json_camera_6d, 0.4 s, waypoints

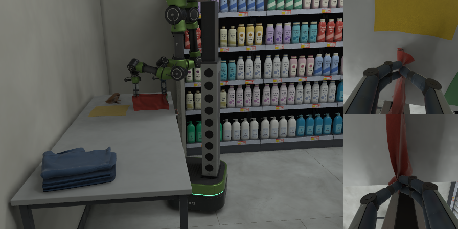R -58 -163 2308, 5 97 22, -4 -22 97, 0, tips 0 -6 142, 12 5 144, -12 5 144. L -266 -151 2301, 5 98 21, -4 -21 98, 0, tips 0 6 142, 12 -5 144, -12 -5 144. Base. Camera 1452, -4 -95 -30
{"right": {"position": [-0.058, -0.163, 2.308], "rotation": [-0.998, 0.058, -0.033, -0.045, -0.219, 0.975], "gripper": 0.000, "thumb": [0.000, -0.006, 0.142], "index": [0.012, 0.005, 0.144], "middle": [-0.012, 0.005, 0.144]}, "left": {"position": [-0.266, -0.151, 2.301], "rotation": [-0.998, 0.054, -0.032, -0.042, -0.212, 0.976], "gripper": 0.000, "thumb": [0.000, 0.006, 0.142], "index": [0.012, -0.005, 0.144], "middle": [-0.012, -0.005, 0.144]}, "base": [0.000, 0.000, 0.000]}

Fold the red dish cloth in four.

{"right": {"position": [-0.058, -0.142, 2.354], "rotation": [-0.998, 0.056, -0.035, -0.039, -0.086, 0.996], "gripper": 0.000, "thumb": [0.000, 0.014, 0.130], "index": [0.012, -0.011, 0.135], "middle": [-0.012, -0.010, 0.136]}, "left": {"position": [-0.267, -0.131, 2.346], "rotation": [-0.998, 0.053, -0.032, -0.036, -0.078, 0.996], "gripper": 0.000, "thumb": [0.000, -0.013, 0.130], "index": [0.012, 0.011, 0.136], "middle": [-0.012, 0.011, 0.136]}, "base": [0.000, 0.000, 0.000]}
